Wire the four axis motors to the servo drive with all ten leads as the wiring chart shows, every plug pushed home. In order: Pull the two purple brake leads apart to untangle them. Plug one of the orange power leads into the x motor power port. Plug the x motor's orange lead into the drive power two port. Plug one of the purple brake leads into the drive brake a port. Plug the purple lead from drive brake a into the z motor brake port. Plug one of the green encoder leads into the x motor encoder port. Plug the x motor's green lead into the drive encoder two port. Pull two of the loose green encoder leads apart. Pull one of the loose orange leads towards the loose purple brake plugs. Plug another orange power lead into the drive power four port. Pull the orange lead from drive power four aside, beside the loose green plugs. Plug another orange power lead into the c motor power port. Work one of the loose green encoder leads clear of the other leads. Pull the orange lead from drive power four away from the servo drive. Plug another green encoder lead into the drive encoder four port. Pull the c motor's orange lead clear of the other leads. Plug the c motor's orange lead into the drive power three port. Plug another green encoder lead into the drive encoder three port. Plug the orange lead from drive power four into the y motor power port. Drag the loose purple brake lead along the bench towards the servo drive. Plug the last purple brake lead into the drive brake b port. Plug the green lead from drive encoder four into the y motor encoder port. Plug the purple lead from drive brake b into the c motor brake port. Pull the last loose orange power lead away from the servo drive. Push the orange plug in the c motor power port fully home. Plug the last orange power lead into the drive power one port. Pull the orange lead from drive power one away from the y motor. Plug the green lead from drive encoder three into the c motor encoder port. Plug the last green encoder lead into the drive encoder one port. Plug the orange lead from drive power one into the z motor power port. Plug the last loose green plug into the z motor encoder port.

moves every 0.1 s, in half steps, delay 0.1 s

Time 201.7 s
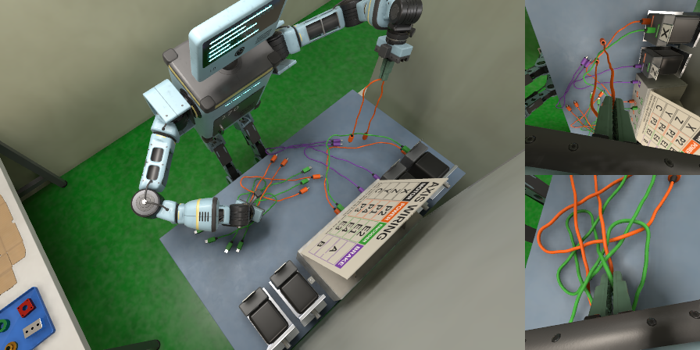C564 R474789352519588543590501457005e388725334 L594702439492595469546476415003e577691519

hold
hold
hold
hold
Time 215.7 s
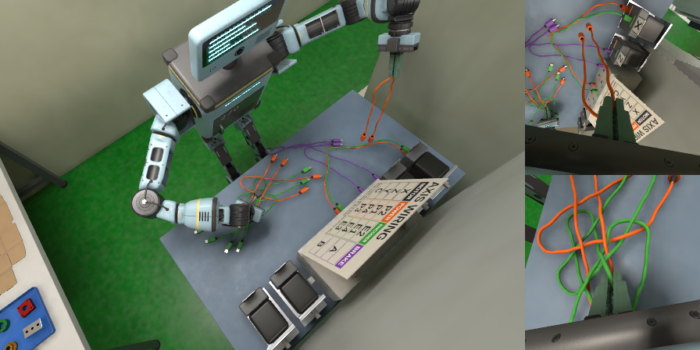C564 R474789352519588543590501457005e388725335 L596689426505586450572462442003e577687516

L508536469521516497500
L506536475513510497500
L505536481506504499500
L504536484
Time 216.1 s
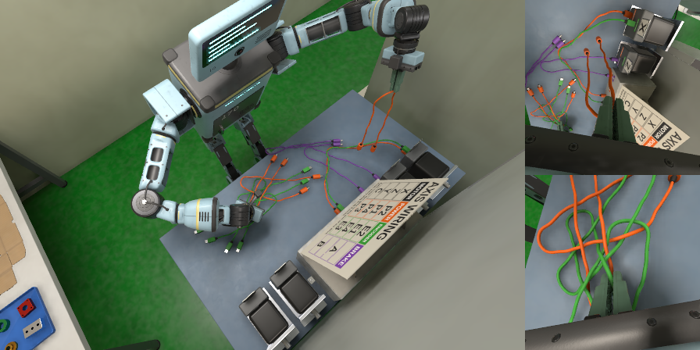C564 R474789352519588543590501457005e388725335 L598698419501593462565470430003e578685504

L503536486e501506502
L503536488e501506506
L500536492e502512507
L499536494e505520505
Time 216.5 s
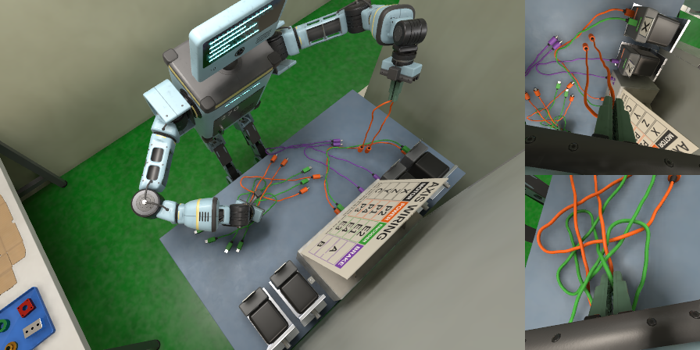C564 R474789353519588543590501457005e388726334 L599707416501593462565471430003e579688505

L500536498e504518509
L499540504
L490538514
L481532526501502502500
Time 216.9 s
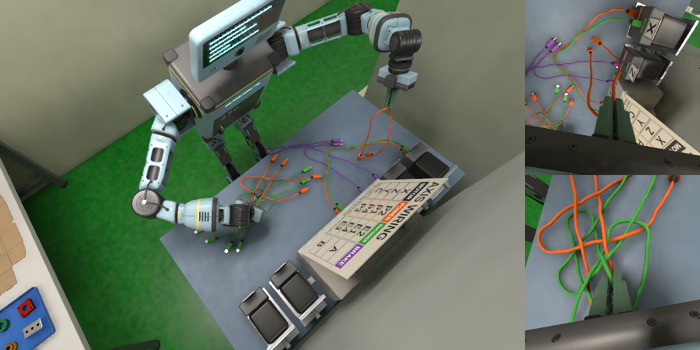C564 R474789352519588543590501457005e388726334 L598714417501593462565470430003e580691506

L469528542
L458526555503504505500
L454524563503504505500
L451524566504504507500
